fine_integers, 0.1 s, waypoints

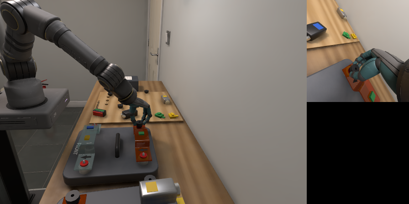R 529 -189 79, -1 0 -100, 93 37 -1, 20, tips 13 21 104, 21 52 105, 5 54 105. Base. Camera 484 -784 424, 14 91 -40, 99 -13 5
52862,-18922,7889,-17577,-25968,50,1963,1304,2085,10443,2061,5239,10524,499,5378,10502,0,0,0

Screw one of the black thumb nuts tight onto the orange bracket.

52862,-18922,7889,-20053,-24158,-59,567,1484,3510,10063,1917,4593,10363,545,4797,10300,0,-65,-1
